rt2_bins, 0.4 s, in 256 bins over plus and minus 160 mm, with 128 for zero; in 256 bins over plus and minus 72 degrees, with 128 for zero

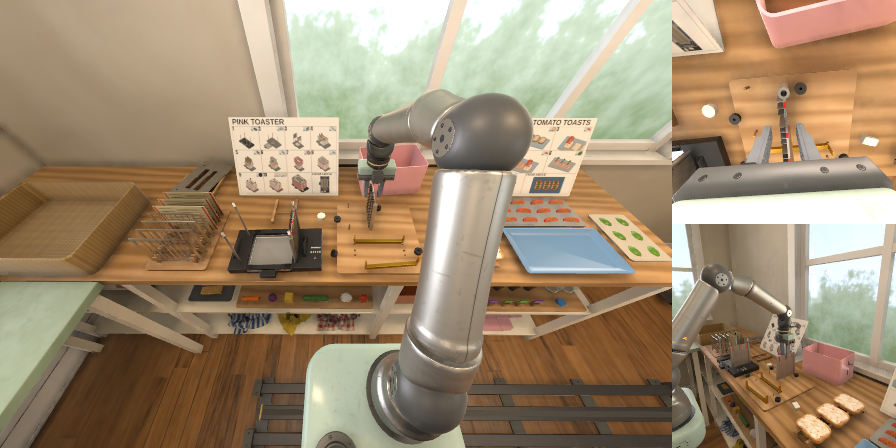R 580 23 958, 0 0 -100, -1 -100 0, 34. Base. Camera 9 150 1480, 64 0 -77, 0 -100 0

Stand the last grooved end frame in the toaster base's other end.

0 128 128 116 128 128 128 177 128 128 128
